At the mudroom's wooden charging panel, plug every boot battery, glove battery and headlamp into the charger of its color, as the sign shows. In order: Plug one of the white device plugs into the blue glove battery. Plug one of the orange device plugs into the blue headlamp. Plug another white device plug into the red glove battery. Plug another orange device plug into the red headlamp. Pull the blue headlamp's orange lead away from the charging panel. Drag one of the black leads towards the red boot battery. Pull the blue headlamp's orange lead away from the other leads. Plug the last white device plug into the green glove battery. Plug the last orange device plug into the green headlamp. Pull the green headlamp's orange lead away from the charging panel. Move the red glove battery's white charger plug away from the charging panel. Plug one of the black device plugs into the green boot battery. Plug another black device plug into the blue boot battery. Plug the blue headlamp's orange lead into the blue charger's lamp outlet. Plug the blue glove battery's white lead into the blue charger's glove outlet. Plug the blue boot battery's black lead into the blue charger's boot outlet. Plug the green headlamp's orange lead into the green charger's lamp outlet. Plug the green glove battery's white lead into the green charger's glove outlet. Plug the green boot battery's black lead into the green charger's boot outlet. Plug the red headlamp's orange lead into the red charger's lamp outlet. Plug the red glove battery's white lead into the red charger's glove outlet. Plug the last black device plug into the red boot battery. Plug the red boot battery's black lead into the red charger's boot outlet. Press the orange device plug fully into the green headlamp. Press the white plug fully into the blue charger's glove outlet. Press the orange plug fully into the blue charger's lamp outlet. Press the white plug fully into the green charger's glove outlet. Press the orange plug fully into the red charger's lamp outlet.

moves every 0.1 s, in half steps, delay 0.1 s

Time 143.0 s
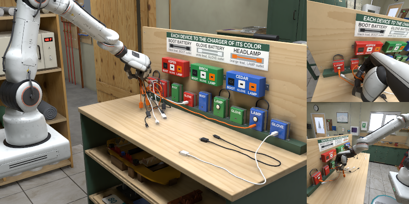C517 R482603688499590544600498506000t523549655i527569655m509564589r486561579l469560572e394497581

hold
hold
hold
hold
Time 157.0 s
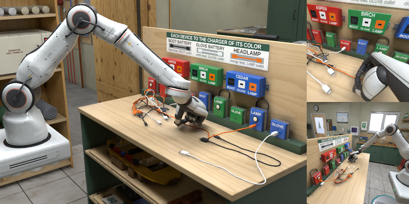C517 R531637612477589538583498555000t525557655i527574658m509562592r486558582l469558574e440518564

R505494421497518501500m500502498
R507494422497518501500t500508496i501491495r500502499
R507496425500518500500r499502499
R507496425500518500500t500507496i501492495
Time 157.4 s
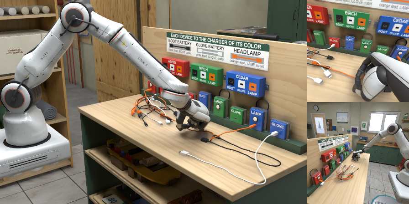C517 R533636596482589541590498544000t525557655i526574658m509564589r486560580l469559573e437515557

R506494424497518501500
R506494424497518501500
R506494424500518500500
R508496424500516500500
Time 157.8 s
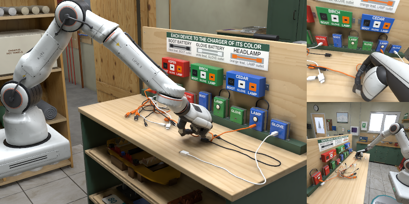C517 R535635579488589543595498530000t525557655i526574658m509564589r485561580l469559573e435514552

R518498430498512499500
R530498438497510501500
R535500441499508502500
R535500441498508499500
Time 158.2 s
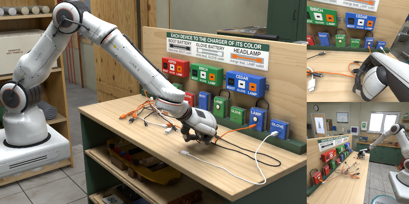C517 R541635565491589544598499522000t525557655i526574658m509564589r485561580l469559573e437517547

R533500440498510499500t500508496i502491495
R533498440498510499500t500510495i502490493
R535500441498508499500t500509496i502491494
R534500443498508499500t500507496i502492495
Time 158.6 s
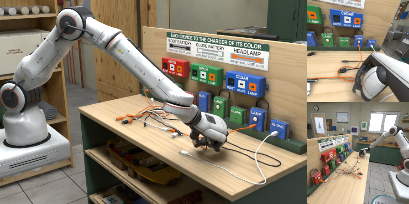C517 R548635551494589545599499515000t525557655i526574658m509564589r485561580l469559573e440522541

R533498440499510497500t500509495i502490494
R533498440499510497500t500510495i502489493
R535498441498508499500t500509496i502490494
R534498443498508499500t500508496i502491495r500501499l500500499
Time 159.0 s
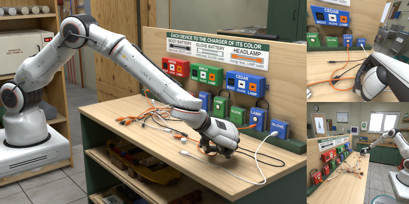C517 R556636539497589545600499509000t525557655i526574658m509564589r485561580l469559573e444528536

R535498441498510499500t500507496i502492495
R533500440498510499500t500508496i501491495
R535500441499510497500t500507496i501492495l501500500
R533500440501508498500
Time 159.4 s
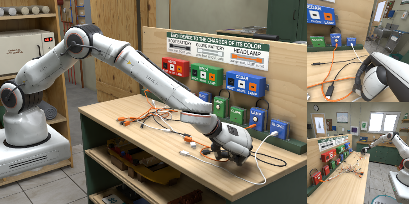C517 R564636526500590544600499503000t525557655i526574658m509564589r486562579l468559572e448536531

R534498443500508500500t500508496i502491495
R531500446498508499500t500507496i502492495
R520510467
R505520489
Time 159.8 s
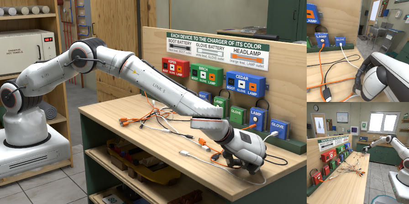C517 R572637513502589545600499498000t525557655i527574658m509564589r486562579l469559572e451546526

R499514502500502500500t499503497i500497496m500499504r500499502l501499502
Rt499495499i499507498m500497510r500497508l501498505
R497498501t499490500i498513499m500498509r500495510l501497510
Rt499489502i498513501m500500506r500497510l501498506
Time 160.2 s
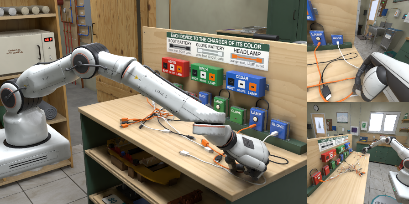C517 R572640513502589545600499497000t525554654i526578656m509562596r486559585l469557576e452547526

Rt500493501i499507501m500500503r500499506
Rm499500503r500500503l500500502
Rm499500503r500500502
R497496501m500500503l500500503
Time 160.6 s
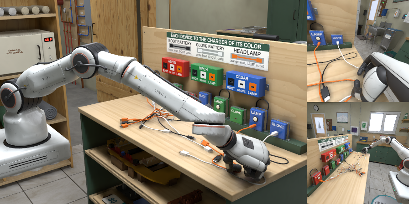C517 R572640513502589545600499497008t525545655i525588657m509562601r486557593l469556582e452547526

R497482501m500500503l501500502
R497466501t500501500m500500503l501500502
R497444501
R496434502
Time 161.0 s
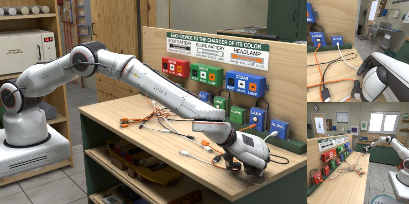C517 R572635513502589545600499497008t525545655i525588657m509561605r486557594l470556584e450544526

R499450502
hold
hold
hold
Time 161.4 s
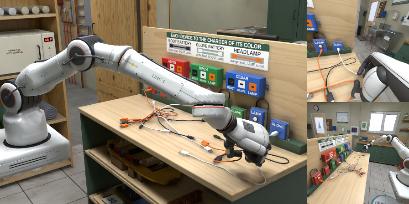C517 R572627513502589545600499497007t525546655i525588657m509561605r486557594l470556585e449542527

R495500504t499498500i499502500
R493504510t499491499i499507499
R489506517t498485501i498512499
R485504522t497486505i497513505
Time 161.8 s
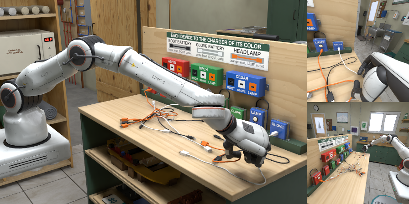C517 R572628514502589545600499497016t524540654i524593656m509561605r486557594l470556585e449540528

R481502528i498509506
R479498531i499504504
R476492532500504500500
R475488534500508500500t500500501
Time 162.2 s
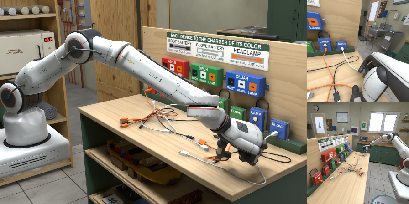C517 R568629520503589545600499496033t521529660i522604662m509562605r486557594l470556585e446533531

R473480537500508500500t501500501
R473476537500508500500t501500500
R482482524
hold
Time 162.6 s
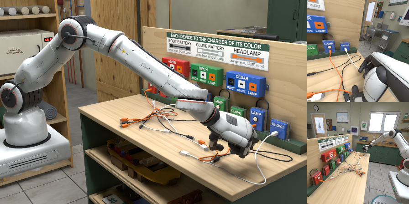C517 R563625528506589544599498490033t522529660i522604662m509562605r486557594l470556585e440524536

hold
hold
hold
hold
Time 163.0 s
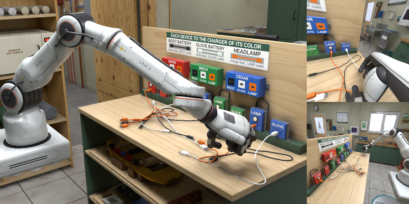C517 R563625528506589544599499490033t522529660i522604662m509562605r486557594l470556585e441524536

hold
hold
R485496514504512501500t500501498i500499498
R472496527508524503500t501507495i501493495
R463494537509530504500t502512495i502488495
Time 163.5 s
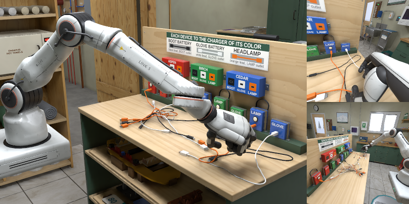C517 R561625530508588546599500484031t522530659i522603660m509562605r486557594l470556585e438520539

R459496540509532504500i502490497
R456498543507534504500i501494499
R455498545507532504500t500502500i500496500
R454496546507532504500t500502500
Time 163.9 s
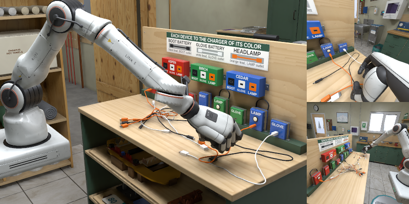C517 R553624539518586549592504460014t524541655i525592656m509561605r486557594l470556585e428510547

R453496548504532505500i500498500
R450496553502534504500t500499499i500498499
R447498556502534504500t501504498i501494497m500500497r500501498l500500498
R445498560501532503500t501500500i500498500m500501500r500501500l500499500
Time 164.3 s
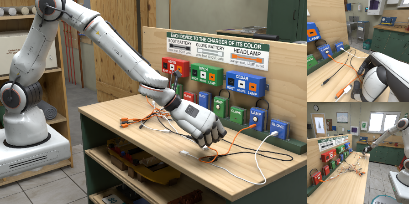C517 R544624549528584546578507438012t524542654i525590656m509561605r486557594l470556585e417503556

R441498562498534503500t501505499i501496499m500501498r500501498l500500498
R436502566498534503500t500499501i500503501m500500502r500500501l501500501
R433504571498534503500m500500502
R432502575498534503500i499503501
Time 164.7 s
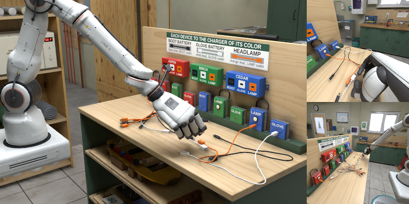C517 R532623561538585536559508420009t525545654i525588656m509562604r486557593l470556584e406498564

R431500577498534503500
R431500577497534505500
R432498579497534505500
R432498579497534505500
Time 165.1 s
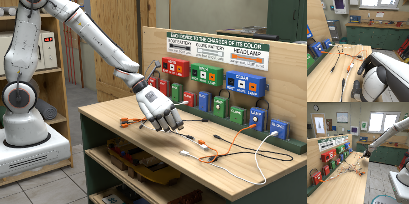C517 R517622577545586522535506406011t525543654i525590657m509562605r486557594l470556584e399497571

R436498577497534505500
R441498573497534505500
R444498568497532505500
R448496566498532506500
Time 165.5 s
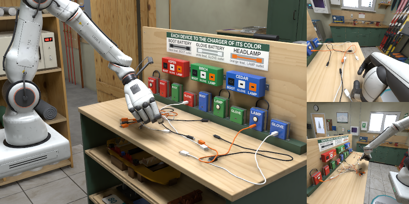C517 R503622591548588506508502400011t525543654i525590657m509562605r486557594l470556584e401498579

R451496561498534506500
R456498557498534506500
R462500549499530504500
R479500531501518503500
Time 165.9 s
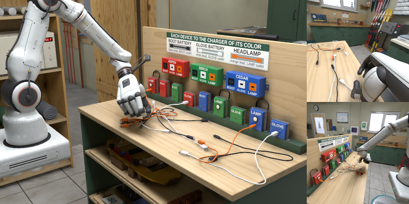C517 R491621603545589491482500402011t525543654i525590657m509562605r486557594l470556584e405502588

hold
R504498501
hold
hold
